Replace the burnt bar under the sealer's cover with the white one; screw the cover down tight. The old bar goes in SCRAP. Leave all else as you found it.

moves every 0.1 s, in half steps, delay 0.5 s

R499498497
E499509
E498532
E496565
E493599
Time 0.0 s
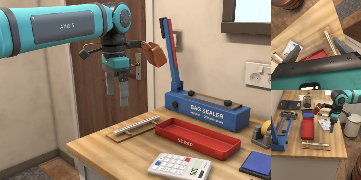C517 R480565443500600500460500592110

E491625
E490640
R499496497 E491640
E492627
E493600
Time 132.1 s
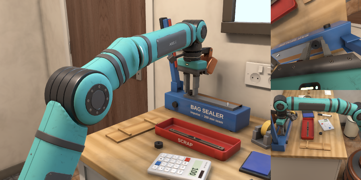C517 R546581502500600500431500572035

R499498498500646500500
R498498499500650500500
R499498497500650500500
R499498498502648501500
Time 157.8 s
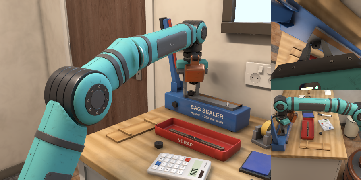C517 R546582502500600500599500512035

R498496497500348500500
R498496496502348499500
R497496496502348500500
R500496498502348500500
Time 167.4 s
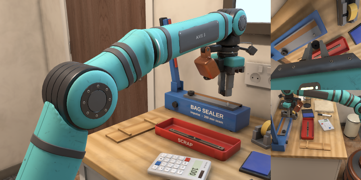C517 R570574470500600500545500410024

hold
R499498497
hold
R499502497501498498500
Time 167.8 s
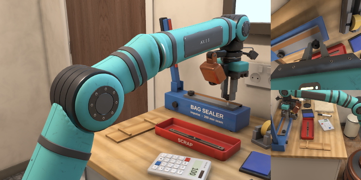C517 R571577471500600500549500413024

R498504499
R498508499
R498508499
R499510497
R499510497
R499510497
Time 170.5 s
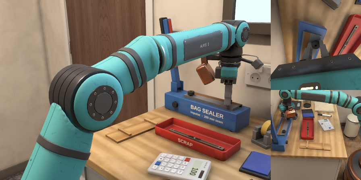C517 R571581471500600500445500416024

R502498498502652500500
R502498498502652500500
R501498497500654500500
R502498496500654500500
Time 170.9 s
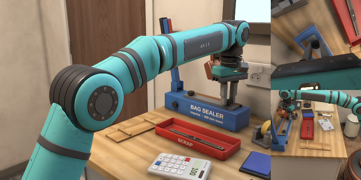C517 R571581471500600500401500485024

R501498496500654500500
R500498496501654498500
R501498496500652500500
R501498496500652500500
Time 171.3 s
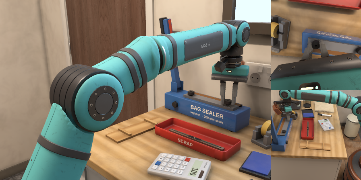C517 R571581471500600500423500563024

R500496496500652500500
R501496496500654500500
R500496496500654500500
R499494496500654500500
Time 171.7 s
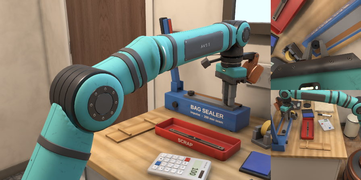C517 R572581471500600500496500600024

R498494496500654500500
R499492497500652500500
R499492496500652500500
R498492496500646500500
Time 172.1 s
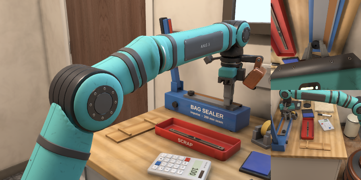C517 R571581471500600501578500562024

R499490496500608500500
hold
hold
hold
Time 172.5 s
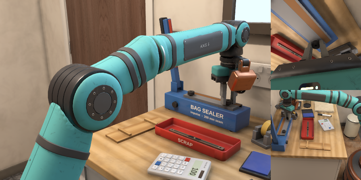C517 R571581471500600500600500494024

hold
hold
R498496497500500500500
hold
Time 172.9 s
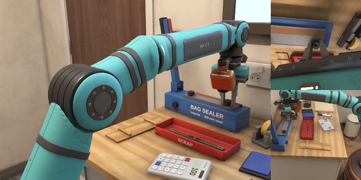C517 R571581471500600500581500441024

hold
hold
R499496498500500500500
hold
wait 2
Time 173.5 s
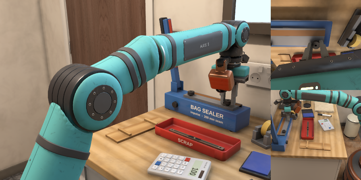C517 R571581471500600500580500440024

R499496498500492500511
R500494497500456500500
R500494497500414500500
R499494496500380500500
R498496496500362500500
R499498496500354500500
R500500498500352500500
R500500498500352500500
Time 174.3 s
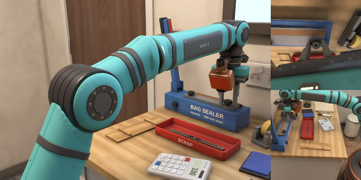C517 R571581471500600500590500456035

R499498497501352498500
R499498497501350498500
R497496497501350498500
R499496498500350500500
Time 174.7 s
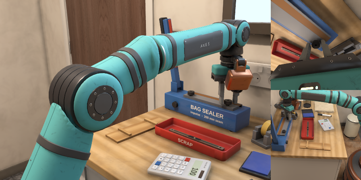C517 R571581471500600500598500521035

R499498498500352500500
R500498498500352500500
R500498496500352500500
R499496496500352500500
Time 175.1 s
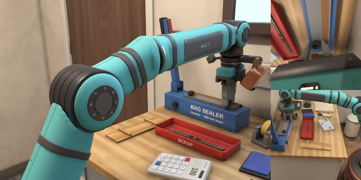C517 R571581471500600500552500585035

R499496497500352500500
R499496497500350500500
R499496499501350499500
R498496497502350499500
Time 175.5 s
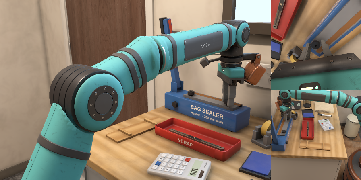C517 R572581471500600500464500593035

R499496496500352500500
R499496496500352500500
R500498498500352500500
R500498498500352500500
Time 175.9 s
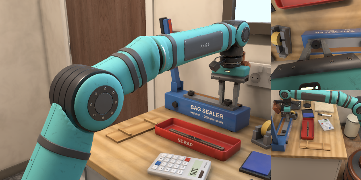C517 R572581471500600500412500547035

R499496497500360500465
R500496497500432500500
R499498499500520500500
R499498498500594500500
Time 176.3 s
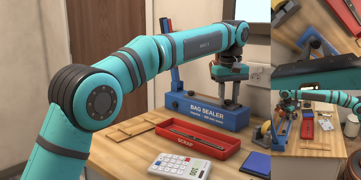C517 R572581471501600500409501458035

R499498498500632500500
R499498499501644501500
R499498497502648501500
R499498497502648501500
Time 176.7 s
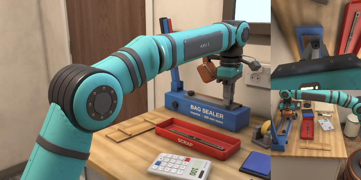C517 R572581471500600500441501419024

R500498498502650500500
R500498498502650500500
R500498498502650500500
R499498498503648501500
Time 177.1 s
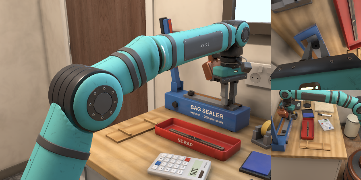C517 R571581471500600500401500483024

R500498497503648500500
R501498498503648500500
R501498498502650501500
R501498498502650501500
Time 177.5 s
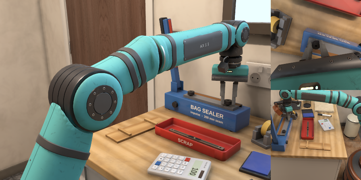C517 R571581471500600500415500552024

R500498498502650500500
R502498498502650500500
R501498497500648500500
R501498497500648500500
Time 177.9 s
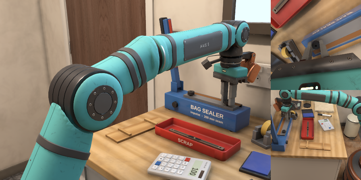C517 R571581471500600500479500598024

R502498496500648500500
R501498496501650498500
R500498496500650500500
R501498496500650500500
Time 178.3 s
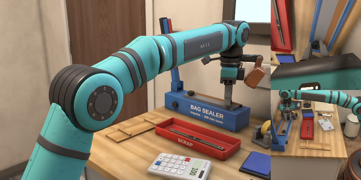C517 R571581471500600500557500582024

R500498496500644500500
R499498496500608500500
R500498496500564500500
hold
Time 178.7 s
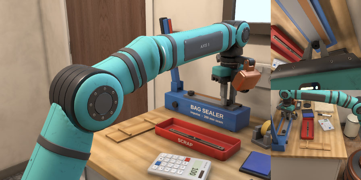C517 R571581471500600500599500515024

R499498496
hold
hold
R499498496500454500511
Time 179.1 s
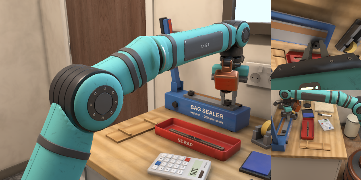C517 R571581471500600500585500447024

R499498496500408500500
R499498496500372500500
R498496496499358498500
R498496499499354498500
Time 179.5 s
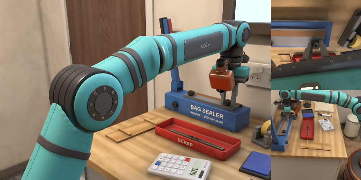C517 R571581471500600500580500440024

R498496498500352498500
R498496498500350500500
R499496497500350500500
R499496497500350500500
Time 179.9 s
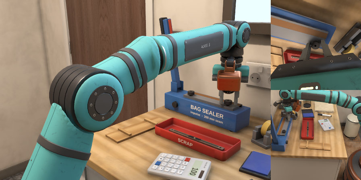C517 R572582471500600500600500492035

R500496497500352500500
R498496497502352499500
R498498496502352499500
R497498497500352500500
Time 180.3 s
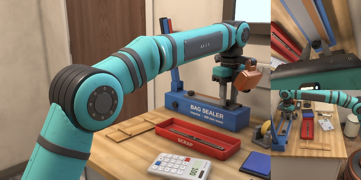C517 R572582471500600500580500560035

R500498498500350500500
R500498498500350500500
R499496497500350500500
R498496496500352500500
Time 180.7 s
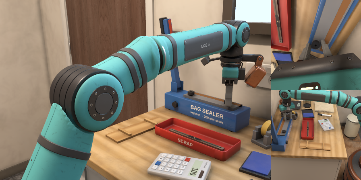C517 R572582471500600500512500599035

R497496497500352500500
R499496498500352500500
R499496498500352500500
R500496498500352500500
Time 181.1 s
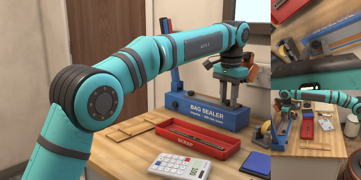C517 R572582471500600500428500570035

R500498496500352500500
R499498496500350500500
R499498497500366500465
R500496497500440500500
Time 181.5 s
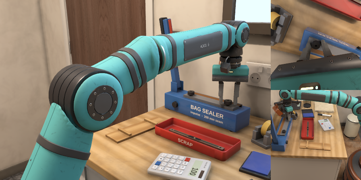C517 R571582471500600500400500506035

R499496499501530501500
R499496498501600502500
R499496498501632502500
R499496499500644500500
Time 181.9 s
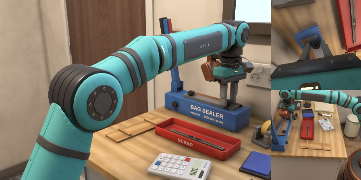C517 R572582471501600500434500425026

R499496497500648500500
R499496497500650500500
R500496498502650500500
R500496498502650500500
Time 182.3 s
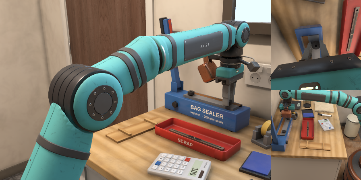C517 R571582471500600500415500448025

R499496498502650499500
R499496498502650499500
R502496499502650499500
R501496498500650500500
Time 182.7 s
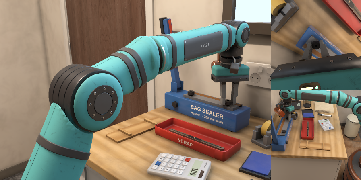C517 R571582471500600500403500526025

R501496498500650500500
R501496498500650500500
R500496498500650498500
R502496498500650498500
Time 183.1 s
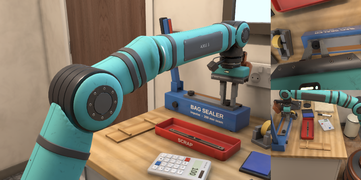C517 R571582471500600500452500588025

R501496497500648500500
R501496497500648500500
R500496497500650500500
R501496496500650500500
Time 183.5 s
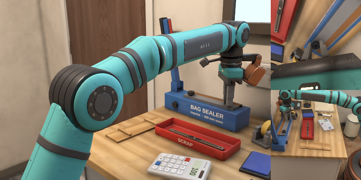C517 R571582471500600500522500598025

R500496496500650500500
R501496496500650500500
R500496496500642500500
R499496496500604500500
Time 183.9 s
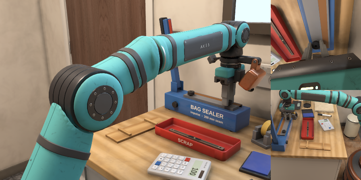C517 R571582471500600500590500543025

R499496496500560500500
R500496496500526500500
hold
hold
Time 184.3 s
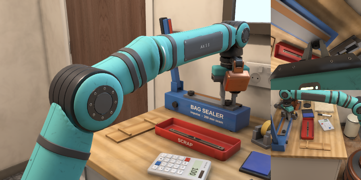C517 R571582471500600500596500473025

hold
R499496496500456500510
R499496496500410500500
R499496498500372500500
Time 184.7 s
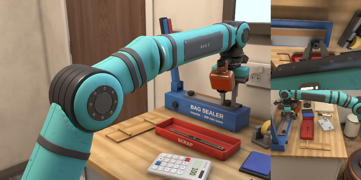C517 R571582471500600500581500441025

R497498499500358500500
R498498499499354498500
R498496498500352498500
R498496498500350498500
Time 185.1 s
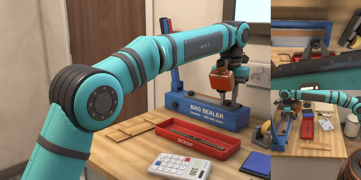C517 R572582471500600500586500449035

R499496497500350500500
R499498497500350500500
R500498497500352500500
R499496496500352500500
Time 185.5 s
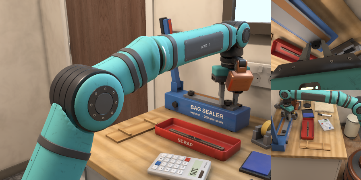C517 R572582471500600500597500522035

R498496496500352500500
R499496496500352500500
R498496498502352500500
R498498498502350500500
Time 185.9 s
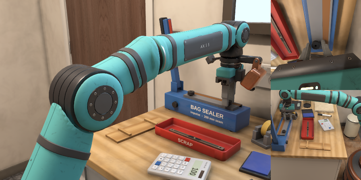C517 R571582471500600500550500587035

R499498497500350500500
R499498497500350500500
R500496497500352500500
R499496498500352500500
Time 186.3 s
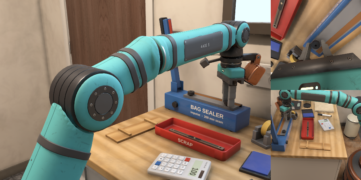C517 R572582471500600500472500596035

R499496496502352499500
R498496498500352500500
R498496496500352500500
R499496498500350500500
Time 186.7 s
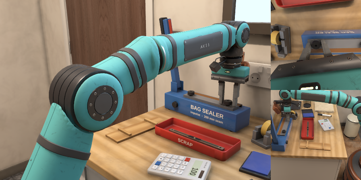C517 R571582471500600500411500545035

R499498497500366500465
R500498497500442500500
R500498497500530500500
R500498497500598500500
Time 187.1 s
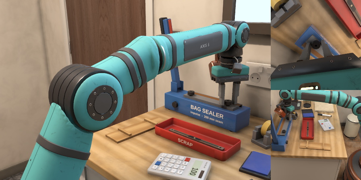C517 R571582471500600500406500466035

R500498497500632500500
R500498497501644501500
R499498497502648501500
R499498497502648501500
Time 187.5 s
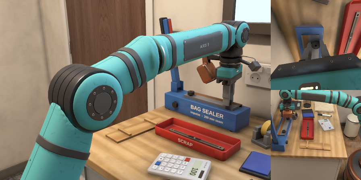C517 R571582471500600500440500420025

R500498498500648500500
R500498498500650500500
R499498498500650500500
R499498498502650499500
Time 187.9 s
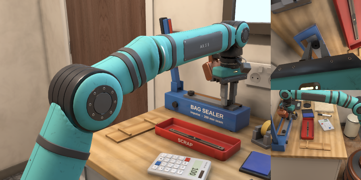C517 R571582471500600500403500475025

R500498497502648499500
R500498497501648498500
R499498497500648500500
R501498498500650500500
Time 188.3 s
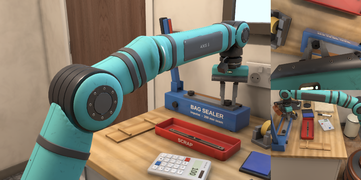C517 R571582471500600500422500562025

R500498498502650500500
R500498498502650500500
R499498498500648500500
R501498497500648500500
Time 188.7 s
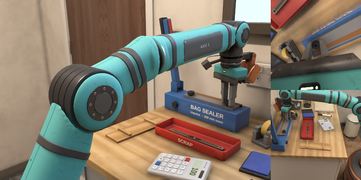C517 R571582471500600500491500600025

R500498497500648500500
R500498497500650500500
R499498497500650500500
R500498498500650500500
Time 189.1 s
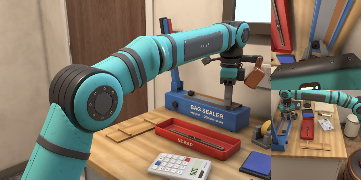C517 R571582471500600500559500581025

R500498498500642500500
R500498498500604500500
hold
hold
